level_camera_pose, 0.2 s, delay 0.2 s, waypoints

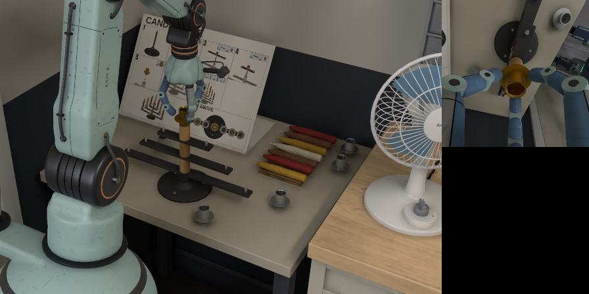R -65 819 1394, 0 100 1, -66 1 -75, 41, tips 0 -28 146, 24 15 146, -25 15 147. Base. Camera 1039, 1 55 83, 100 -2 0
R484705598500600501434501425041t500500500i500500500m500500500 B500500500

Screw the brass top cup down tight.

R484705598500600501434501425033t500504500i497497500m504498500
